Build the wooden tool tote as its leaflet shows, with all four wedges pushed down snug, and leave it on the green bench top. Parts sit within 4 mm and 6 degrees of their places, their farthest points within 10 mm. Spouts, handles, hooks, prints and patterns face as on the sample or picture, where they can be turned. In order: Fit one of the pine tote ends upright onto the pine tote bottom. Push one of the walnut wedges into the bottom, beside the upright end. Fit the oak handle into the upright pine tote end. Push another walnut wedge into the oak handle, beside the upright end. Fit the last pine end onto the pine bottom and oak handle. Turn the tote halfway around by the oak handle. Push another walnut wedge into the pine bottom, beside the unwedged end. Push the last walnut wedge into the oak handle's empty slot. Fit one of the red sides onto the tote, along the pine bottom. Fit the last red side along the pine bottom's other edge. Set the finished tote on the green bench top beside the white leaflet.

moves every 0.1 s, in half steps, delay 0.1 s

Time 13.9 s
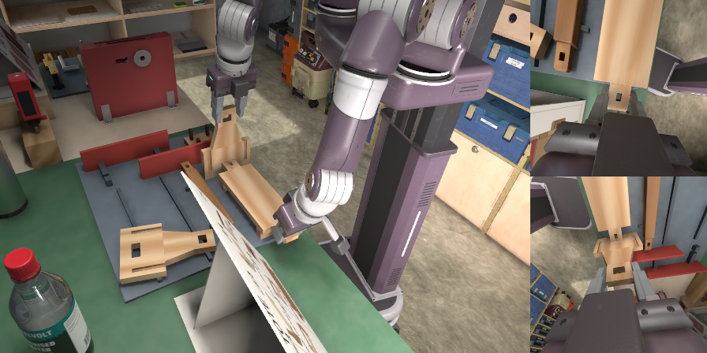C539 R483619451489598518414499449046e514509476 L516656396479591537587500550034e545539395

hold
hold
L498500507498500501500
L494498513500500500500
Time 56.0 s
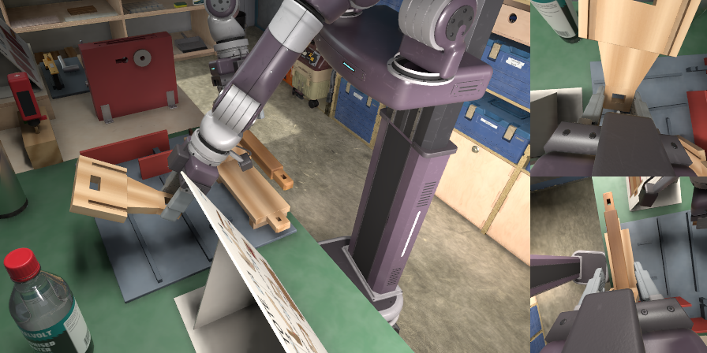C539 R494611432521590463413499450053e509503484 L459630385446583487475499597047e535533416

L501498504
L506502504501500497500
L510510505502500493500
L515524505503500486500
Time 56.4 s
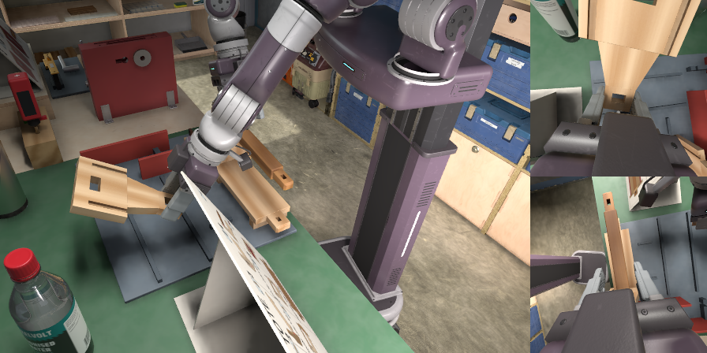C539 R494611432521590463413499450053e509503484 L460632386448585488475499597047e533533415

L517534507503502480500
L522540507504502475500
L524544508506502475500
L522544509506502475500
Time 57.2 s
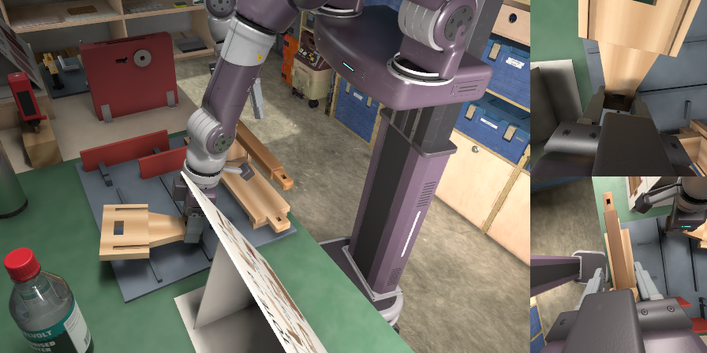C539 R494611432521590463413499450053e509503484 L469651389483598497477499597047e512536407

L515530505503502484500
L508524504
L503518503499500498510
L501508502500500500509
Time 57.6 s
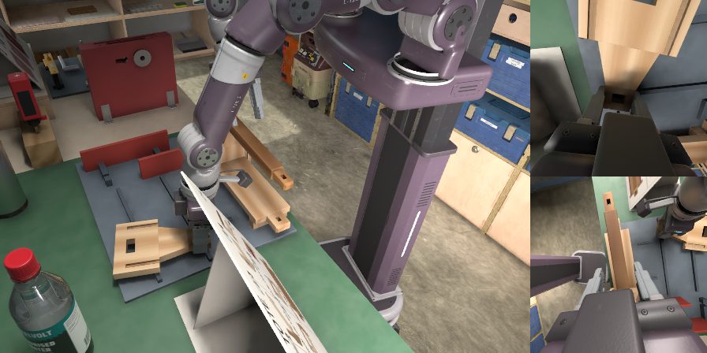C539 R494611432521590463413499450053e509503484 L472658389493600499478500598047e510542407

hold
hold
L503498503
L510498505
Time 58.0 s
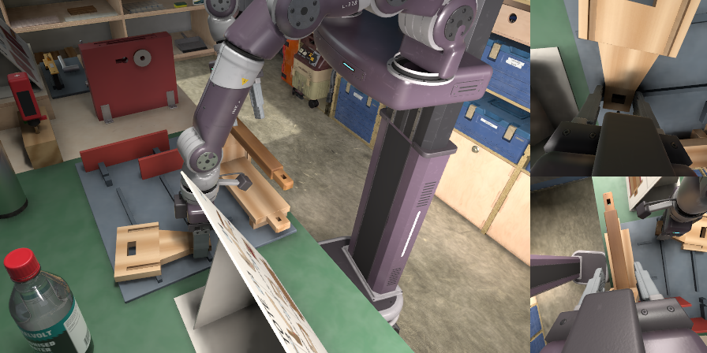C539 R494611432521590463413499450053e509503484 L472659389493600499478500598056e510543406

L519496506499500498500
L524496506501500496500
L524498506
L514498503
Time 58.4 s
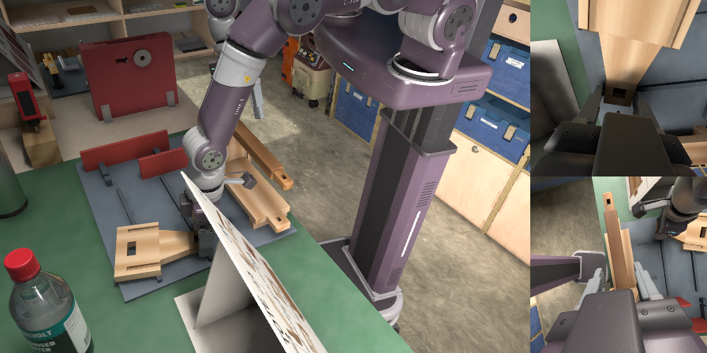C539 R494611432521590463413499450053e509503484 L476659390495600499478500598056e511541406

hold
hold
L501498502500498500497
L501498504500498500496
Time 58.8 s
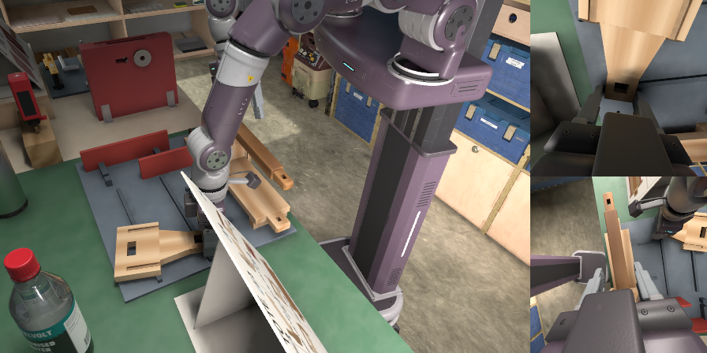C539 R494611432521590463413499450053e509503484 L477659390495600499478500598055e511541406

hold
L501498502500500500497
hold
L501498502500500500497
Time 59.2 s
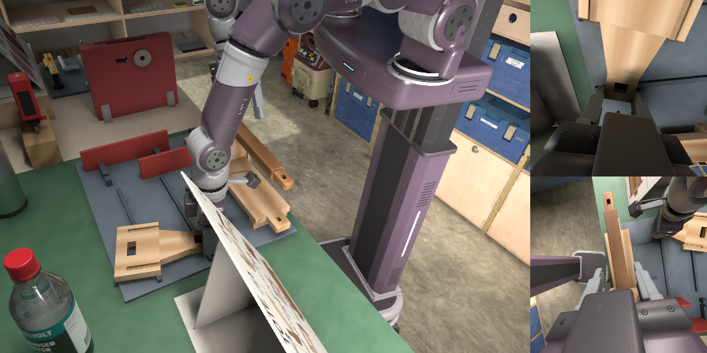C539 R494611432521590463413499450053e509503484 L477659390496600499477500597049e511541406

hold
hold
L501496502
L498484501499502503500
L496472501498502505500
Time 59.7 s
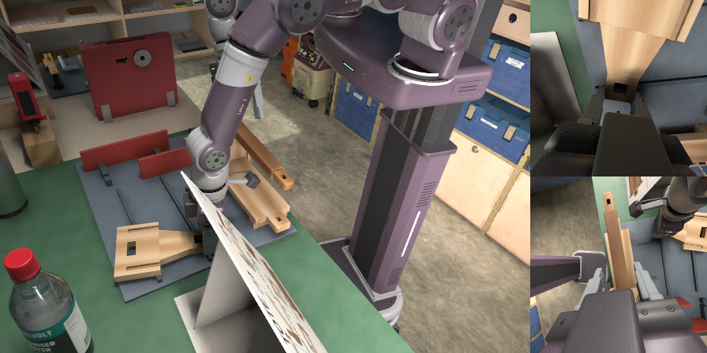C539 R494611432521590463413499450053e509503484 L476658390495600499478500598047e511540406

L496468501498500507496
L496468501498498507509
L498480501
hold
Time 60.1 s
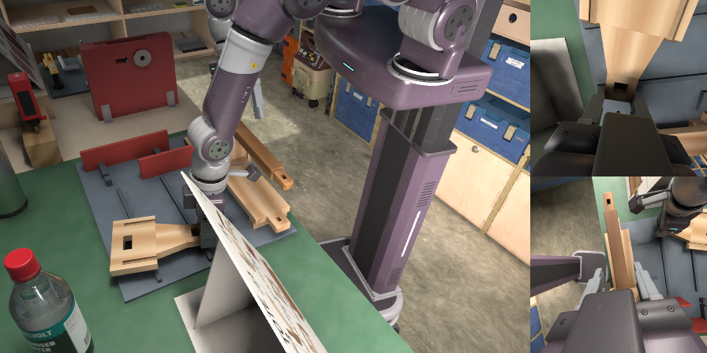C539 R494611432521590463413499450053e509503484 L475652390491600498477500597047e513534407

hold
hold
L501496502
L501496502499500503500
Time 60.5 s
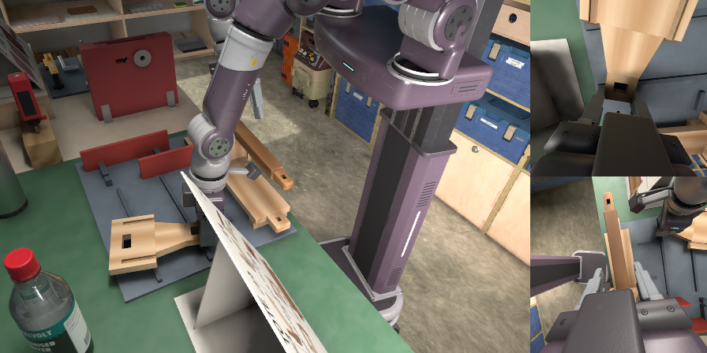C539 R494611432521590463413499450053e509503484 L475652390491600498477500597047e512535407

hold
hold
L499488503499500504500
L496480501498500507500
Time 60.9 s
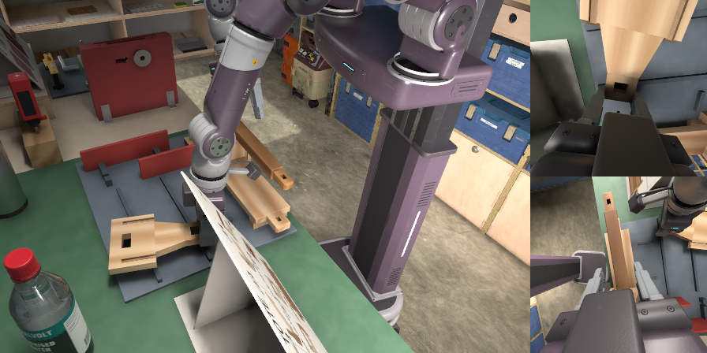C539 R494611432521590463413499450053e509503484 L475652390490600498477500597047e513534407

L491470499496500512509
L487462498497500514509
L489466498498500511509
L493476498497500510500
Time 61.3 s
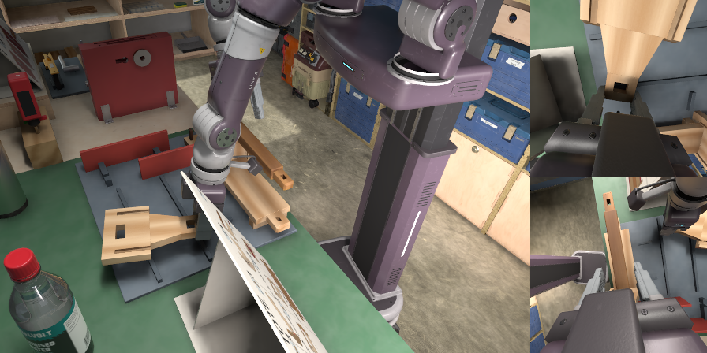C539 R494611432521590463413499450053e509503484 L473646389482598496477500597047e515528408

L496488501
hold
hold
L501496502
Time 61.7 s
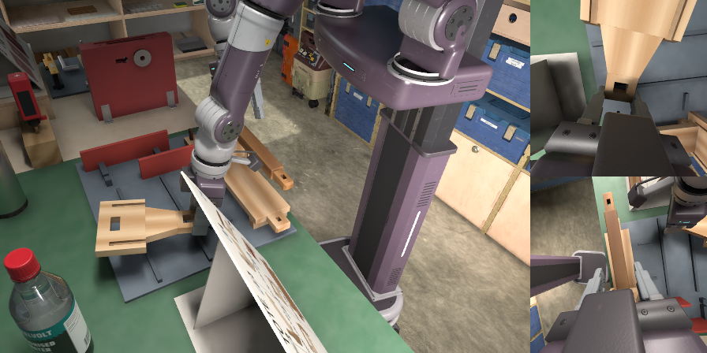C539 R494611432521590463413499450053e509503484 L472644389479598495477500597047e516527408

hold
hold
hold
R498498501499504503480e498502501 L503494503498506501490e495494498
R494498500497510503500 L504490505498510501500
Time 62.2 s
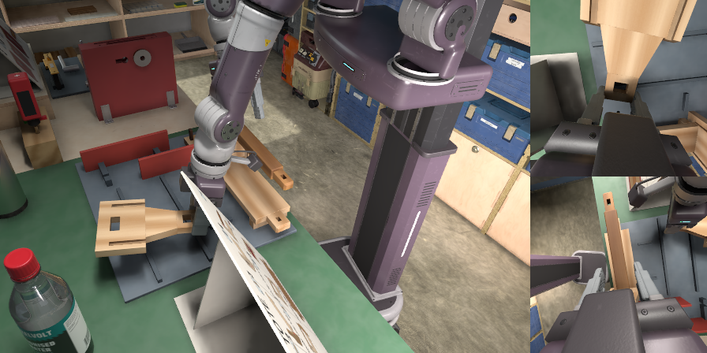C539 R493611432520590462413499451035e510503484 L472643389479598495479501598047e515526408

R487498500498518505500 L505484507496518501500
R483498500496524508500 L505478509494526500500
R478496499495528508500 L506474511492530501500
R476494498495532508500 L505474509492532501500
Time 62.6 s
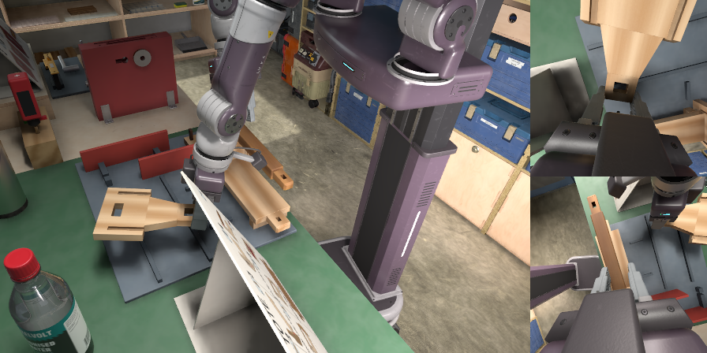C539 R489611431507590456405492470033e511502485 L473639391478597495501506600046e517523409

R474496499495534510500 L505474509492534501500
R473496501495534510500 L506474511492534501500
R475496503496534508500 L506472511492534501500
R473494501496536508500 L508472510492536501500
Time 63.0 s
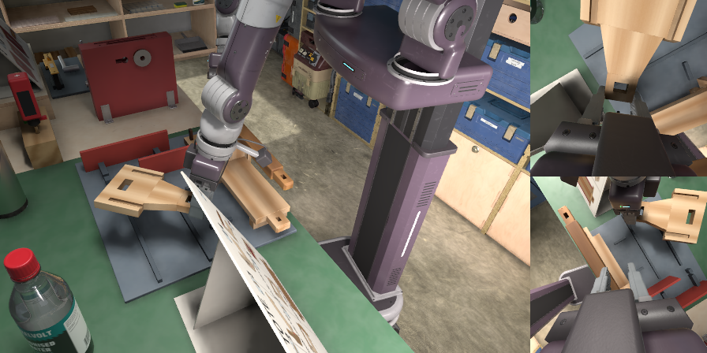C539 R483610431491588454401487493033e513501486 L474634392477597495524511596046e520518411

R473494501496536508500 L507474508494534500500
R474496503498536505500 L505474509494534500500
R472496504499536503500 L506474511492534501500
R472494504500534500500 L506474511492534503500
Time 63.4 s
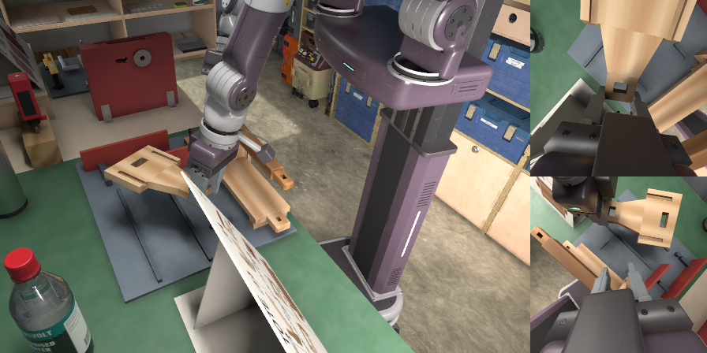C539 R476610431475587458404483523033e516502486 L475628394475597496552517583046e523514412

R474494505500536500500 L506474511492534501500
R474496505499536498500 L505472509492534501500
R472496506501536496500 L506472511492534501500
R472496506502536495500 L508474510494534500500
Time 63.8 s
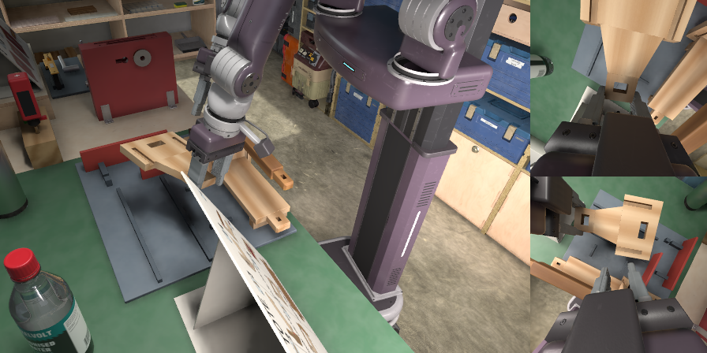C539 R471609432467588465412485546033e516503485 L476623396474597497570521568046e527510414

R472496506502534493500 L505476509494532500500
R472494506501534491500 L505478507494528502500
R473496508502534489500 L505484507496520501500
R476496509503532486500 L504488505498512501500
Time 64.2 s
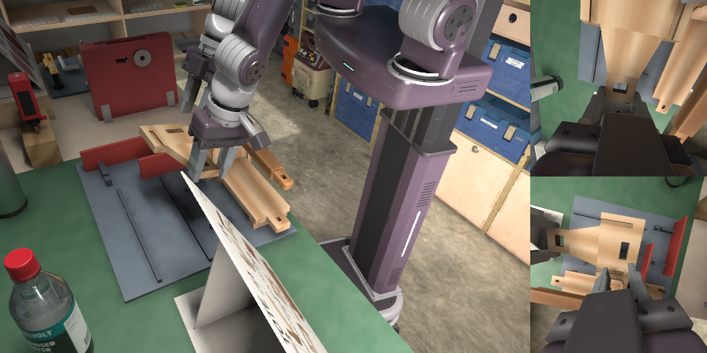C539 R464609433466591475426491567033e513504482 L477619397473596498583524550046e530507415

R476498509503530484500
R477498508503530484500
R481496507503528484500 L501498504500500500500
R483496506501524485500
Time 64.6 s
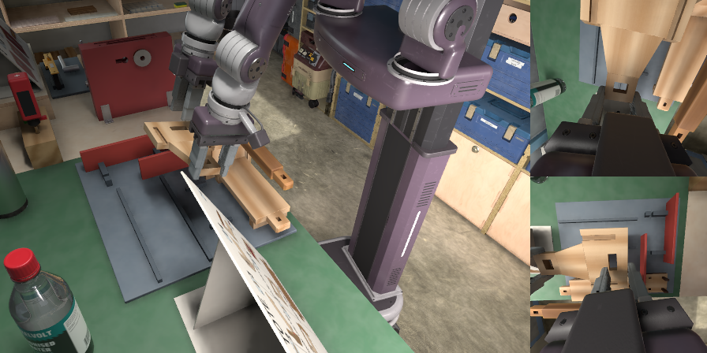C539 R459609434474595485443497582033e509507481 L477619397473596498584524548046e530507416

R489498504500516489500
R495498504500510494500
hold
R501498504
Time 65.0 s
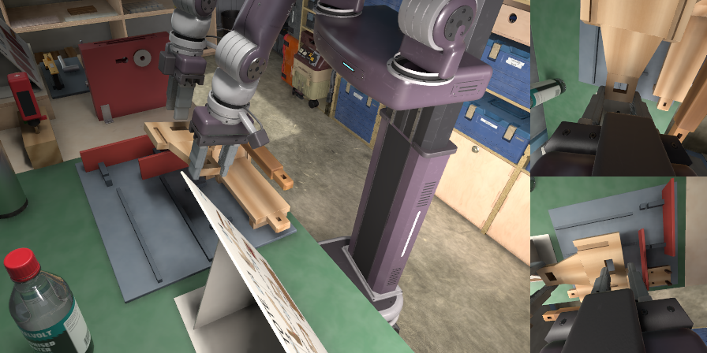C539 R457608434478597487450500587033e507509481 L477619397473596498584524548046e530507416

R501498502500500500500
hold
hold
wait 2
R502498506
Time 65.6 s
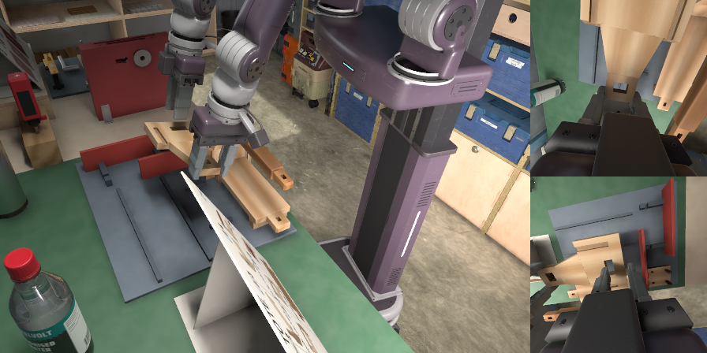C539 R457608434478597487450500587033e507509481 L477619397473596498584524548046e530507416

hold
hold
hold
R501508502500500500494
R498520501
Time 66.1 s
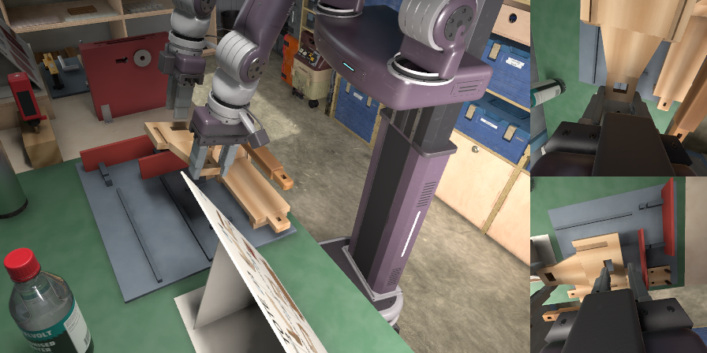C539 R457609434479597487450500587027e506509481 L477619397473596498584524548046e530507416

R496528499
R495530498
R497530499
R497522499
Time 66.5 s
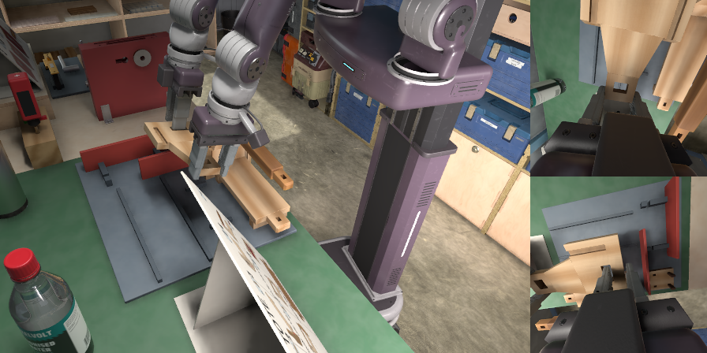C539 R456617433479597488450500587027e504514479 L477619397473596498584524548046e530507416

R500510500
R501502502
hold
R501498504498500501472
